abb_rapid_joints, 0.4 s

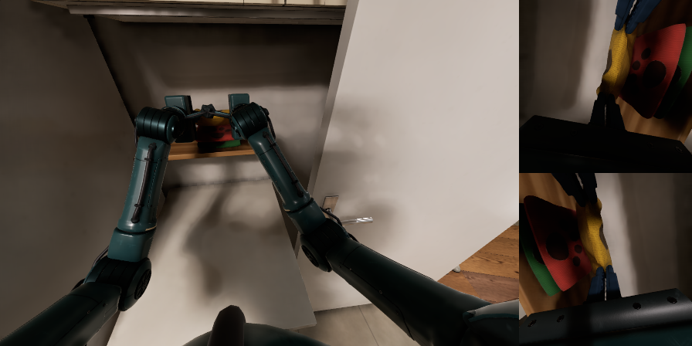R joints 53 -8 -27 88 -10 -67 -64, 675 -10 1269, 96 15 -22, 23 0 97, 5. L joints 49 1 -17 97 0 -68 -74, 674 108 1269, 97 -13 -22, -23 -1 -97, 5. Torso joints 501. Base. Head -8 36. Camera 116 -12 1444, 80 -11 -59, -14 -99 0
T_ROB_R: MoveAbsJ [53.2,-7.7,-26.6,88.3,-9.5,-66.7,-64.5], vmax, fine, tool0;
T_ROB_R: g_MoveTo 4.7;
T_ROB_L: MoveAbsJ [49.5,0.6,-17.4,96.7,0.0,-68.1,-73.9], vmax, fine, tool0;
T_ROB_L: g_MoveTo 4.8;
Set_torso [500.8];
Set_base [0.0,0.0,0.0];
Set_head [-8.0,36.1];

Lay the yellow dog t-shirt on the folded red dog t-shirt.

T_ROB_R: MoveAbsJ [50.7,-7.4,-27.3,91.5,-9.7,-69.2,-64.4], vmax, fine, tool0;
T_ROB_R: g_MoveTo 2.9;
T_ROB_L: MoveAbsJ [46.3,0.2,-17.3,100.2,-0.9,-70.1,-74.4], vmax, fine, tool0;
T_ROB_L: g_MoveTo 2.4;
Set_torso [499.8];
Set_base [-0.2,-0.3,0.0];
